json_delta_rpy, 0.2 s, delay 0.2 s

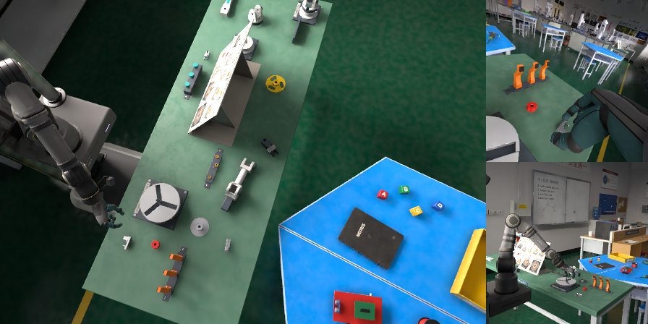R 420 -210 120, 42 11 -90, 26 -97 1, 14, tips 13 21 104, 13 58 105, 5 37 62. Base. Camera 874 -231 1212, -10 30 -95, 95 31 0

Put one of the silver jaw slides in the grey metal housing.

{"arm": {"position": {"x": -1.3, "y": -17.2, "z": -28.1}, "rotation": {"roll": 1.2, "pitch": -6.5, "yaw": -4.2}}}
